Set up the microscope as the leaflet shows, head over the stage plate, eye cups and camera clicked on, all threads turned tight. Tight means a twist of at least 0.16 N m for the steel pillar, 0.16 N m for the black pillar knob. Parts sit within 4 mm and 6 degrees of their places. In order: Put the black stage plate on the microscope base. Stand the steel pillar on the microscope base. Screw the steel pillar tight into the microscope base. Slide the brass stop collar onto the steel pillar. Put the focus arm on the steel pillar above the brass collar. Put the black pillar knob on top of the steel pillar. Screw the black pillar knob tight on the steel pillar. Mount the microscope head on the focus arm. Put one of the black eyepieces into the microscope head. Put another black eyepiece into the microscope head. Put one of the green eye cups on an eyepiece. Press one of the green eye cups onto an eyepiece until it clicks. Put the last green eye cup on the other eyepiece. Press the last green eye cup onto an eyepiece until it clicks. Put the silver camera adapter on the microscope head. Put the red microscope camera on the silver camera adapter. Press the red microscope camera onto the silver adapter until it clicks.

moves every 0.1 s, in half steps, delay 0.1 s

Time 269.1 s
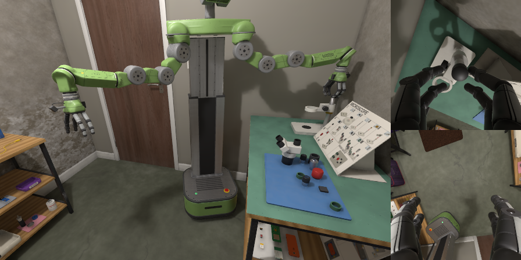C525 R355588449504599486413511549126t518426647i518574647m482574647r482426647e412533506 L720580553495600502525503403045t519530647i518469647m482475646r482525646e646522556

L503500502502394497500m500498500
L502500501502394497500t500499500
L503498502502396497500m500499500
L503500499502396497500
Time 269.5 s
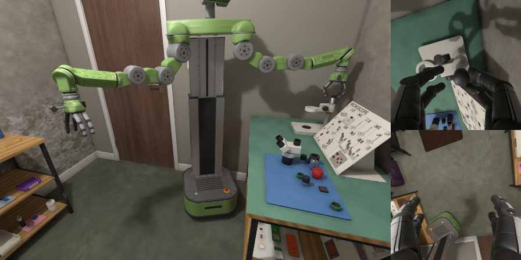C525 R355588449504599486413511549126t518426647i518574647m482574647r482426647e412533506 L721580553497600501584503447044t518530647i518470646m482471646r482529647e646527557

L503500499502396497500
L503500499501396498500r500501500
L503500502501396498500
L503498502501394498500
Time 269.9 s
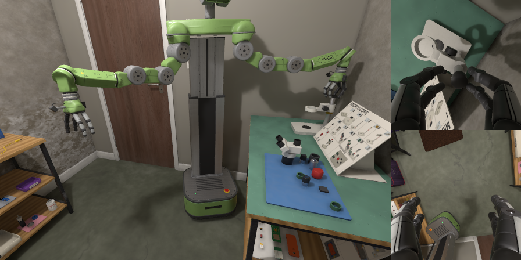C525 R355588449504599486413511549126t518426647i518574647m482574647r482426647e412533506 L722581553498600501596502527043t518529647i518470646m482471647r482529647e647530557

L503500499499394497500
L503498499499396497500
L503500499499396497500
L504498501499402497500
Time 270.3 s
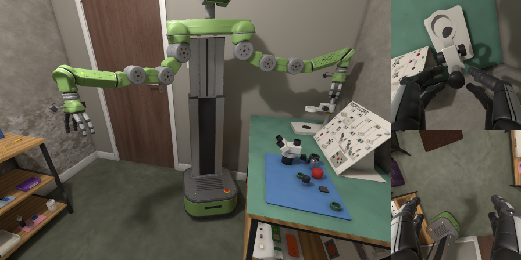C525 R355588449504599486413511549126t518426647i518574647m482574647r482426647e412533506 L723581552500600500552500586043t518529647i518470646m482471647r482529647e647532557

L502500501500436500500
L501498503500474500500
hold
hold
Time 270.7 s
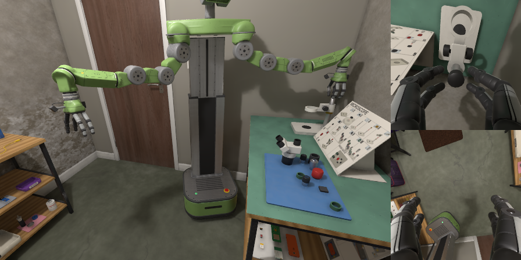C525 R355588449504599486413511549126t518426647i518574647m482574647r482426647e412533506 L723581552500600500516500599043t518529647i518470646m482471647r482529647e648533556

hold
hold
L497500501
L499502502
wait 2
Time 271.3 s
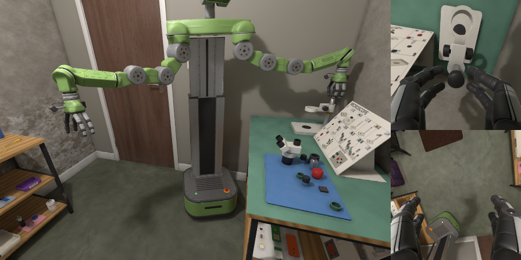C525 R355588449504599486413511549126t518426647i518574647m482574647r482426647e412533506 L723581552500600500516500599043t518529647i518470646m482471647r482529647e647533556

hold
Lt500494500i500505500m500506500r500494500
Lt500489500i500511500m500511500r500488500
Lt500488500i500512500m500512500r500487500
Lt500488500i500512500m500512500r500487500
Lt500497500i500506500m500505500r500498499
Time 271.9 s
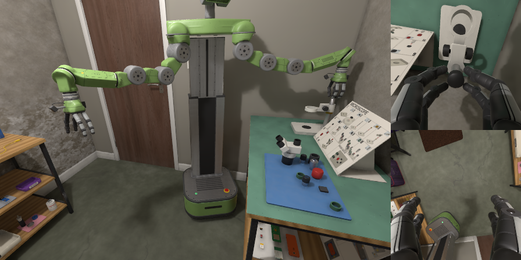C525 R355588449504599486413511549126t518426647i518574647m482574647r482426647e412533506 L723581552500600500516500599028t518521647i518477647m482478647r482522647e648533557

Lt500491496i500514495m500514495r500486494
Lt500480490i500528485m500529485r500471484
Lt500472484i500536476m500538475r500462476
Lt500475486i500534477m500535476r500463476
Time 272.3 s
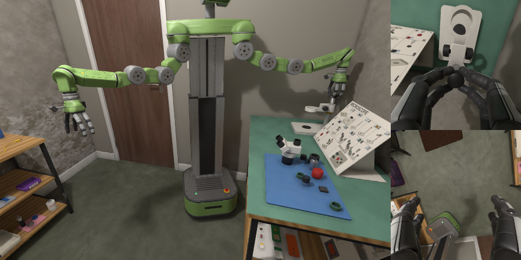C525 R355588449504599486413511549126t518426647i518574647m482574647r482426647e412533506 L723582552500600500516500599004t519510644i518490644m482490645r482510644e648533557

L496494502500504500500t499479487i500532479m500532478r500466478
L496494502500528500500t498482489i500530481m500530481r500468480
L496494502500556500500t498483490i500530482m500529482r500469481
L496494502498582499500
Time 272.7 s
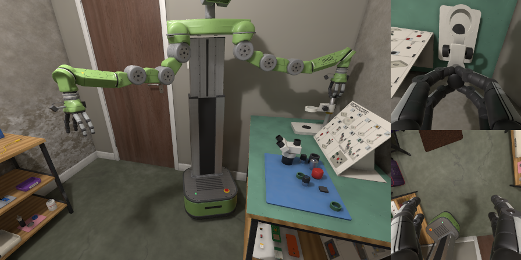C525 R355588449504599486413510549126t518426647i518574647m482574647r482426647e412533506 L723582552500600500523500597000t520504643i518491643m482493643r482508644e647533556

L498494503500598500500
L498494503500604500500t498485491i500528484m500526484r500471483
L498494503500606500500t498486492i500526485m500525485r500472484
L498494503500606500500t498487493i500525486m500523486r500473485
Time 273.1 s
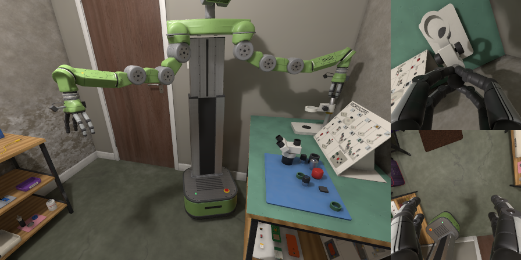C525 R355588449504599486413510549126t518426647i518574647m482574647r482426647e412533506 L723582552500600500571500570000t521505643i518491644m482494644r482508644e647532557

L498494503500606500500r500474486
L498494503501606498500t498488493i500524487m500522487r500475486
L498496503499606497500i500523488m500521488r500476487e496498499
L498496503498608499500t498489493i500522488
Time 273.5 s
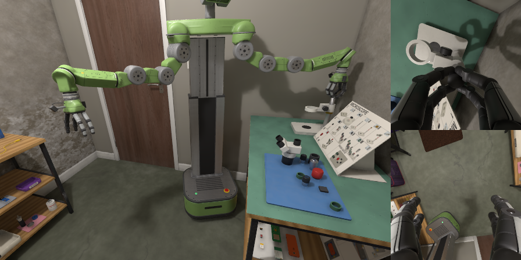C525 R355588449504599486413510549126t518426647i518574647m482574647r482426647e412533506 L723582552500600500600500493000t521505643i518491644m482493644r482509644e647530557

L498496503500608500500t498489494m500520489
L501494503501606498500t497491495i500521489m500516490r500479489
L502494501500604500500t497492496i500520490m500514491r500480490
Re500498500 L502494501500594500500t497496497i500520490m500511492r500481490e501490498
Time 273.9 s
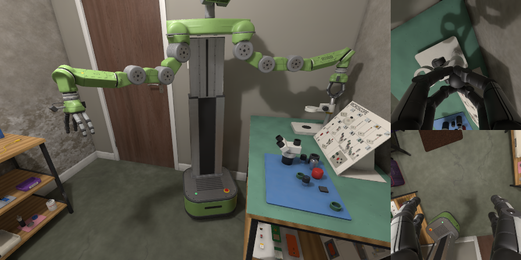C525 R355588449504599486413511549126t518426647i518574647m482574647r482426647e412532506 L723582552500600500568500426000t521501641i518490644m482499643r482507644e646528557

L502494501498576499500t497497499i500520491m500511494r500480490
L502492501498546499500t497502502i500517493m500506497r500482492
Lt497504503i500515495m500503499r500483493
Lt497507504i500511496m500499500r500486495
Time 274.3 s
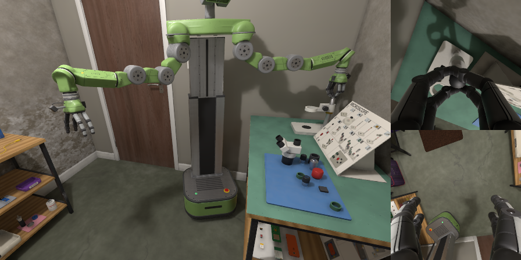C525 R355588449504599486413511549126t518426647i518574647m482574647r482426647e412532506 L723582553500600500524500403000t522495639i518490644m482502641r482510646e646527557

Li500510497m500497501r500488496
Lt500510506i500491501m500490506r500507500
Lt500522506i500488501m500485505r500510500
Lt500524507i500487501m500483506r500510499
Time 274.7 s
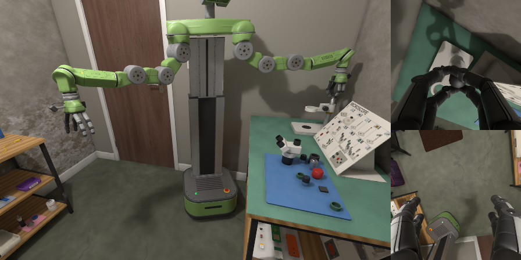C525 R355588449504599486413511549126t518426647i518574647m482574647r482426647e412532506 L723582553500600500521500402000t522495640i518484647m482501643r482512646e646527557

Lt499526508i500486501m500482506r500511500
Lt498529506i500485501m500481505r500514501
Lt499525501i500486500m500485502r500516501
Lt498523499i500486499m500489499r500516501
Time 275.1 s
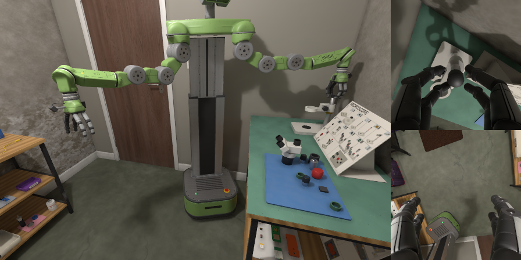C525 R355588449504599486413511549126t518426647i518574647m482574647r482426647e412532506 L723581552500600500520500402045t521529648i518467648m482479650r482527646e647526557

Lt498512498m500491498r500515500
Lt498504499m500490498
Lm500488499
Lm500487499r500502500
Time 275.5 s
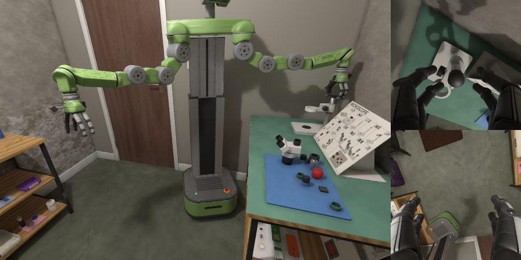C525 R355588449504599486413511549126t518426647i518574647m482574647r482426647e412532506 L723581552500600500520500402073t519545646i518456647m482467648r482543647e647526557

Lm500491499
hold
L499496502
L499480502
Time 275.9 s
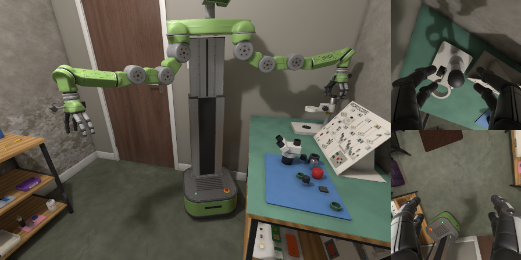C525 R355588449504599486413511549126t518426647i518574647m482574647r482426647e412532506 L723581552500600500520500402073t519545646i518456647m482456647r482544647e647526557

L497462498499500497500
L487450487500496493500
L474452470498490489500
L459464443495476479500
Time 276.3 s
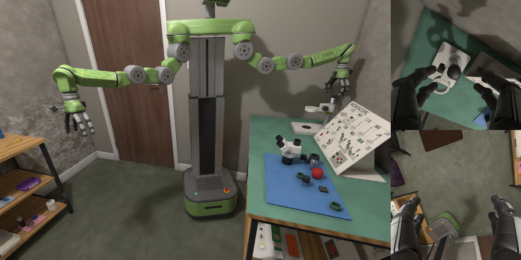C525 R355588449504599486413510549126t518426647i518574647m482574647r482426647e412532506 L722574550504600500522499402073t519545646i518456647m482456647r482544647e645525556

L445480424492462473500
L438498414484450470500
L438506417478442473500
L441516420470434477500
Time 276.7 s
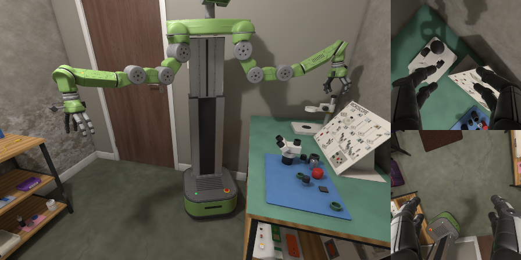C525 R355588449504599486413510549126t518426647i518574647m482574647r482426647e412532506 L713570537522598496543487411073t519545646i518456647m482456647r482544647e631542550

L444520423462428481500
L447526422455424488500
L448526423452422496500
L449528422449418507500
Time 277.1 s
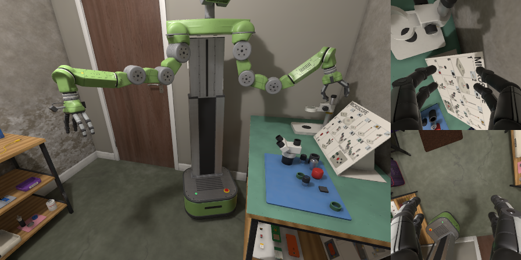C525 R354588449504599486413511549126t518426647i518574647m482574647r482426647e412532506 L702573520540591488575460448073t519545646i518456647m482456647r482544647e617560546

L448528421449416514500
L449530422451416522500
L451532423455416530500
L453530424463418536500
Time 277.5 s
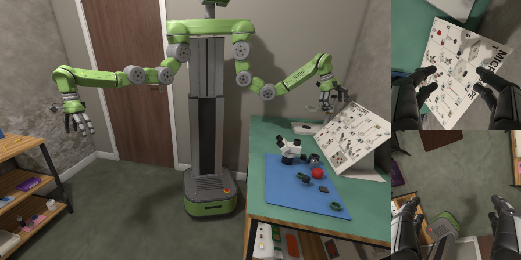C525 R354588449504599486413511549126t518426647i518574647m482574647r482426647e412532506 L690580501541589481590463522073t519545646i518456647m482456647r482544647e609569541

L454532425471422538500
L454532425480426540500
L454534425489430541500
L454536422499434540500
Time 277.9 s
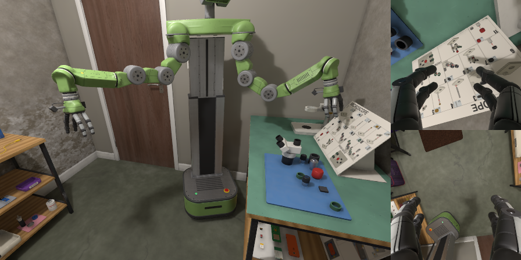C525 R354588449504599486413511549126t518426647i518574647m482574647r482426647e412532506 L679587485526595484569493572073t519545646i518456647m482456647r482544647e609569534

L453538420506440538500
L454540422512454532500
L457538429512466525500
L464534444509480516500
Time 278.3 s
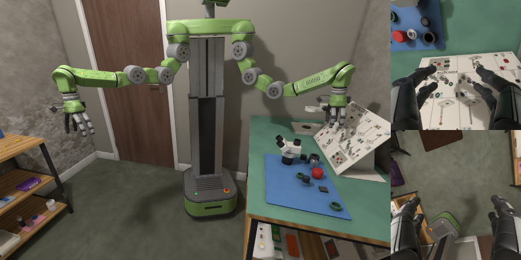C525 R354588449504599486413511549126t518426647i518574647m482574647r482426647e412532506 L669595469506600496536501593073t519545646i518456647m482456647r482544647e612562522

L474526460504492508500
L486514481
L497502498499500502500
hold
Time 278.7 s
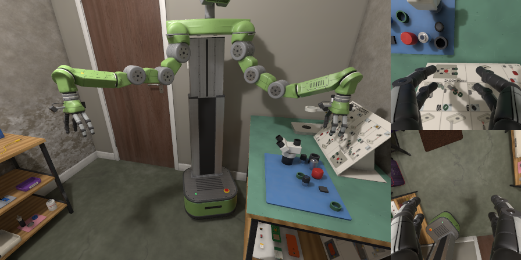C525 R354588449504599486413511549126t518426647i518574647m482574647r482426647e412532506 L664600462501600500530500595073t519545646i518456647m482456647r482544647e612559515

hold
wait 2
L502500501
hold
L503498502
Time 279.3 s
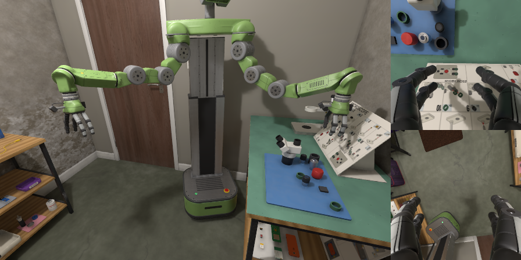C525 R354588449504599486413511549126t518426647i518574647m482574647r482426647e412532506 L664600462500600500530500595073t519545646i518456647m482456647r482544647e613559515

hold
hold
hold
B500497500
B500488500
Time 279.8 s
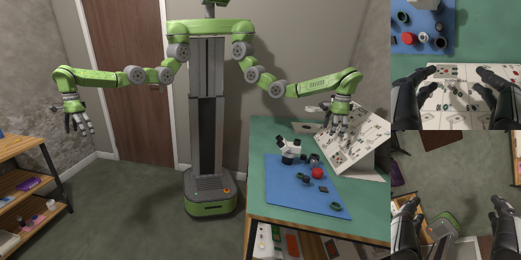C525 R354588449504599486413511549126t518426647i518574647m482574647r482426647e412532506 L665600462500600500530500595073t519545646i518456647m482456647r482544647e613559515

B500475500
B500463500
B500453500
L487492501 B501446500
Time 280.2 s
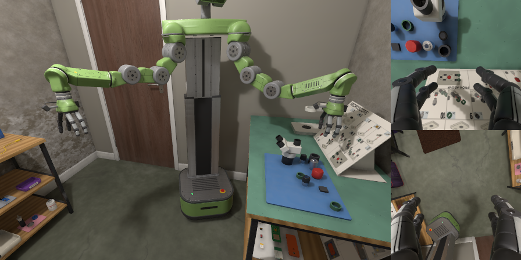C525 R345587448503599486413510549126t518426647i518574647m482574647r482426647e404532505 L655601461500600500530501595073t519545646i518456647m482456647r482544647e604559514

B501442500
B501443500
B500448500
B500457500
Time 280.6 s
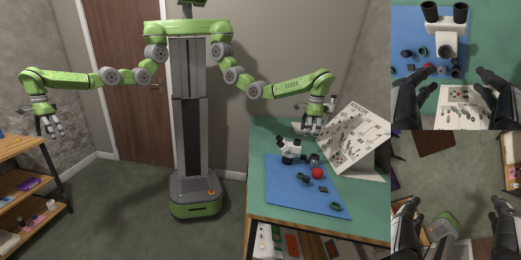C525 R319589445504599486413511549126t518426647i518574647m482574647r482426647e381532502 L630600457500600500530500595073t519545646i518456647m482456647r482544647e581559511

B500467500
B501479500
hold
hold
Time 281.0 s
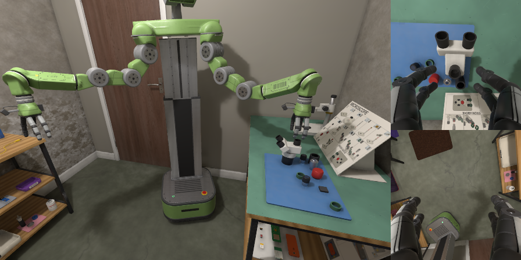C525 R307588444504599486413511549126t518426647i518574647m482574647r482426647e367532500 L618600456500600500530500595073t519545646i518456647m482456647r482544647e567559509

hold
hold
hold
hold
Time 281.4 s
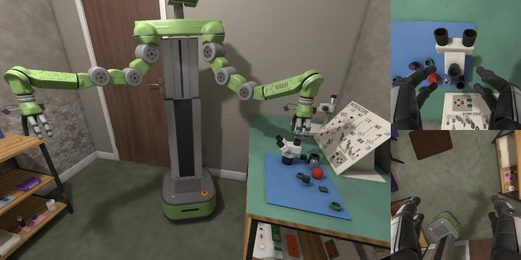C525 R309587444504599486413510549126t518426647i518574647m482574647r482426647e366532500 L619601456500600500530500595073t519545646i518456647m482456647r482544647e567559509

hold
hold
hold
hold
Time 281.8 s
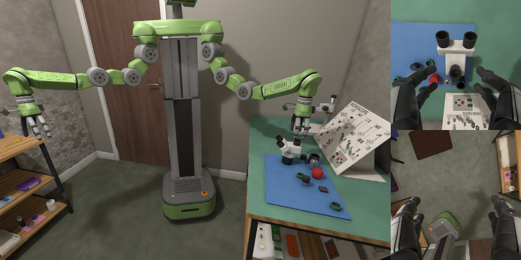C525 R308588444504599486413511549126t518426647i518574647m482574647r482426647e366532500 L618600456500600500530500595073t519545646i518456647m482456647r482544647e566559509

L503520499t500499500e496492502
L501542498500502500500e497500501
L500560500
L499572502
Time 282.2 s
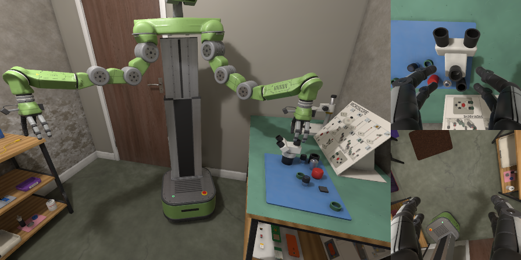C525 R308588444504599486413511549126t518426647i518574647m482574647r482426647e366531500 L619606456500600500531500595072t519544646i518456647m482456647r482544647e566558510

L502564501
L501556503
L501536503
L501518503
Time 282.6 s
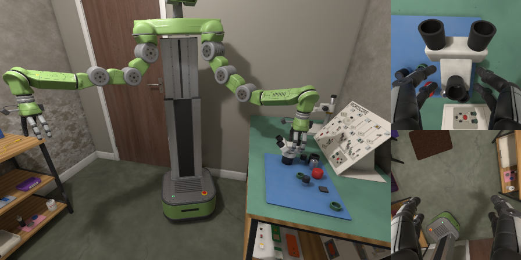C525 R308588443504599486413511549126t518426647i518574647m482574647r482426647e366532500 L619619456500600500531500595072t519544646i518456647m482456647r482544647e565562510

L499504502
L499500502500500500500
hold
hold
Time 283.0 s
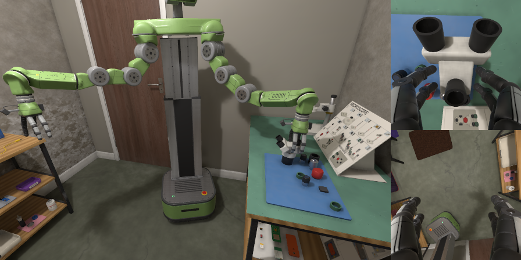C525 R308588444504599486413511549126t518426647i518574647m482574647r482426647e366532500 L619620455500600500531500595072t519544646i518456647m482456647r482544647e565563511

L501500503
hold
Lt500494500i500505500m500505500r500495500
L501496503t500489500i500511500m500511500r500489500
Lt500488500i500512500m500512500r500488500
Lt500489500i500512500m500512500r500488500
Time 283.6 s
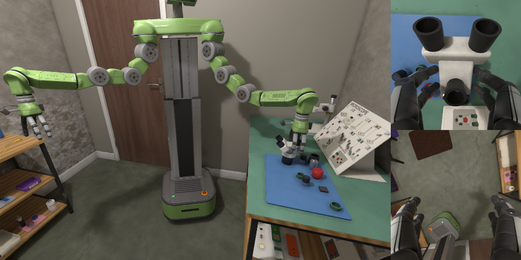C525 R308588444504599486413511549126t518426647i518574647m482574647r482426647e366532500 L619620456500600500531500595057t519536647i518463647m482463647r482538647e565562511

Lt500493499i500510498m500510498r500490498
Lt500479494i500530491m500530491r500472491
Lt500467487i500547479m500546479r500455480
Lt500464484i500550475m500550475r500452476
Lt500465485r500453477
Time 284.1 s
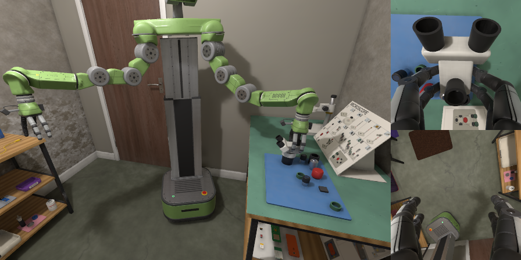C525 R308588444504599486413511549126t518426647i518574647m482574647r482426647e366532500 L619620456500600500531500595050t519532646i518467647m482467647r482532646e565562511

Li500549476m500549476
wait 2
L499490504
L500480510501500503500
L512470525503502507500
L529462546507506512500
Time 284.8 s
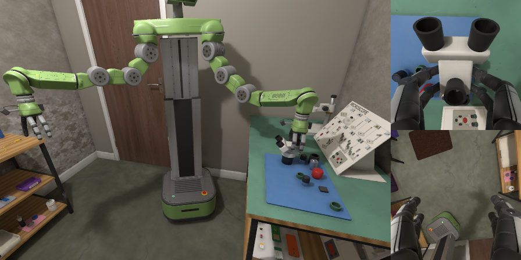C525 R308588443504599486413511549126t518426647i518574647m482574647r482426647e366532500 L618619456500600500531500595049t519531646i518467646m482467646r482532646e565563511

L551458564508506513500
L572442571507506512500
L586434576503504509500
L588434580
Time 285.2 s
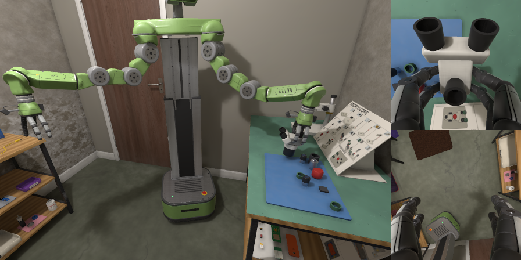C525 R308588444504599486413511549126t518426647i518574647m482574647r482426647e366532500 L628612467492600505535498594049t519531646i518467646m482467646r482532646e573557513

L581440587498498499500
L574442594494496491500
L564446605491496484500
L555450611490496479500
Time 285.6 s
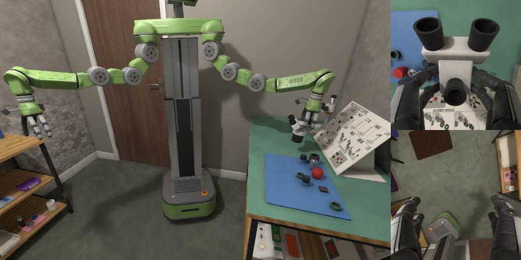C525 R309588443504599486413510549126t518426647i518574647m482574647r482426647e366532500 L645601484493600503535500594049t519531646i518467646m482467646r482532646e583550521

L546452614491496477500
L540454615493498478500
L537456615496500481500
L536456617500502486500
